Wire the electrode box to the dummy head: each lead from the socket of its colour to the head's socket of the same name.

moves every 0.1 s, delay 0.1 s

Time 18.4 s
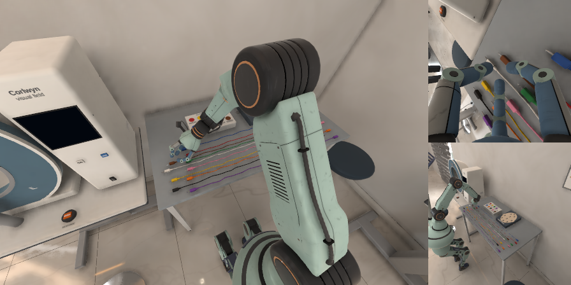C552 R456643341434571474566571526024t500480646i517510647m483510647e524531308 E478552

R487515496
R489514497
R494512499
R498512499
R500509500
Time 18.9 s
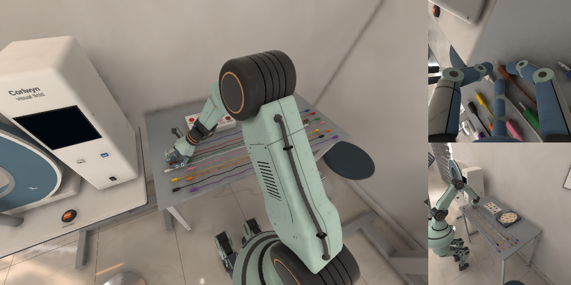C552 R451650339434571474566571526024t500480646i517510647m483510647e519536311 E478552

R500506500
Ri500502500
Rm500503501
Ri500504500m500504501
R500503499i500505501m500505501
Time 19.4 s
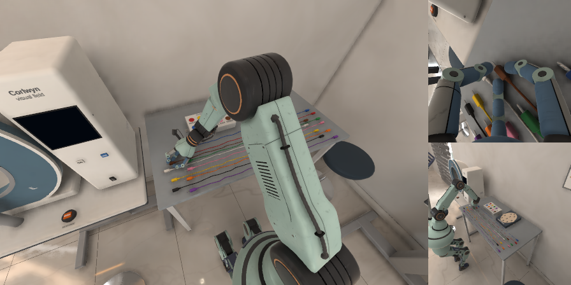C552 R451652339434571474566571526022t500480646i517507646m483507646e518537312 E478552

Rt500505500i496501501m504502501
Ri496501501m503501501
Ri496500501m503501501
Rt500505500i496500501m504501501
Ri495500501m504501501
Rt500505500i495500500m504500500
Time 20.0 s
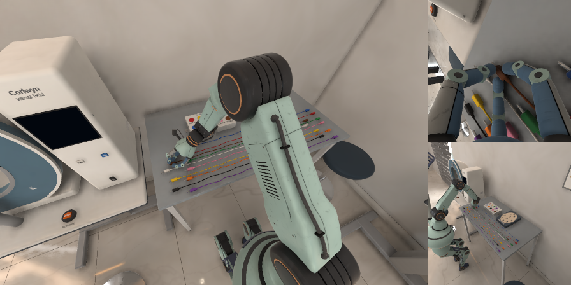C552 R451652339434571474566571526013t500486646i513505646m486505646e518537312 E478552

Rt500505500i500503500m500503500
R499502500t500505500
Rt500502499i495500498m505500499
Rt500505497i490496496m509497497
Rt500504497i490496496
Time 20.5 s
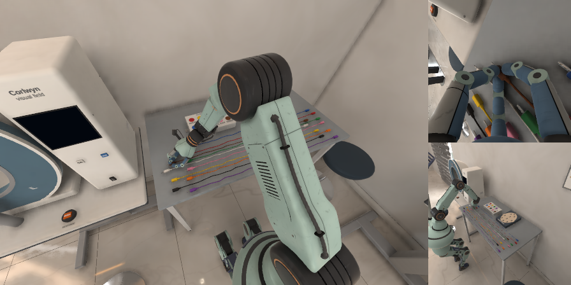C552 R451652339434571474565571526008t500491647i512505646m487505646e518537312 E478552

R500498500t500505497i490496496m510497496
R500493500t500506497i489496495m511497495
R500488500t500506497i488495494m512496494
R501485500i487495493m513496493
R502484501t500506497i486494493m514495493
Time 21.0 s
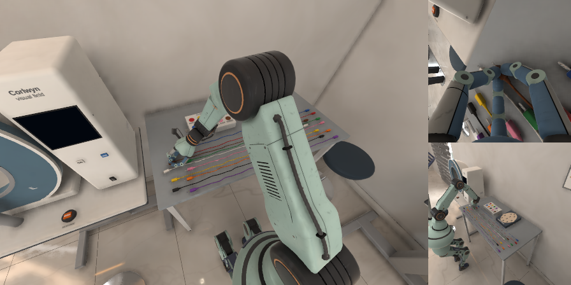C552 R451650339434571474566571526005t500494645i511504647m488504646e519536311 E478552

R503486501t500507496i485494491m515494492
R503488501i484493491m516494492
R502491501t500508496i483493490m517493491
R501495501t500508495i482492489m518493489
Rt500509494i481492488m519492488
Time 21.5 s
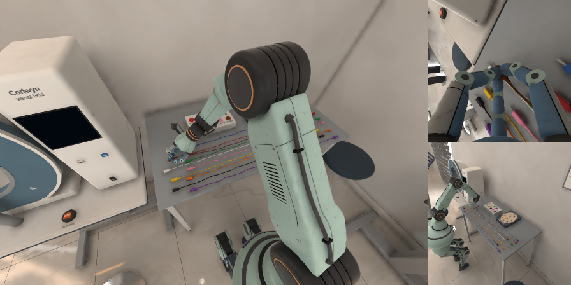C552 R452643339434571474566571526003t500494644i511504646m488504646e521532307 E478552

Rt500509494i480491487m520492487
Ri479491487m520492488
R500499500
R502494502500500499500
R505488505501500497500
